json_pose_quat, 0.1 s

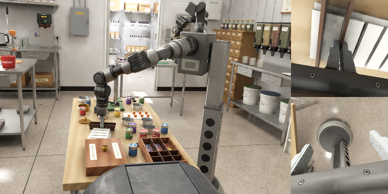R 319 -379 383, 0 0 -100, -48 -88 0, 110. L 427 622 39, 0 0 -100, -40 92 0, 4. Base. Camera -357 1881 625, 37 -89 -26, -92 -40 6
{"right": {"position": [0.319, -0.379, 0.383], "rotation": [0.000, -0.969, 0.247, 0.001], "gripper": 0.110}, "left": {"position": [0.427, 0.622, 0.039], "rotation": [0.002, 0.205, -0.979, 0.001], "gripper": 0.004}, "base": [0.000, 0.000, 0.000]}

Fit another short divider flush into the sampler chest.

{"right": {"position": [0.319, -0.380, 0.383]}, "left": {"position": [0.427, 0.623, 0.048], "gripper": 0.000}}
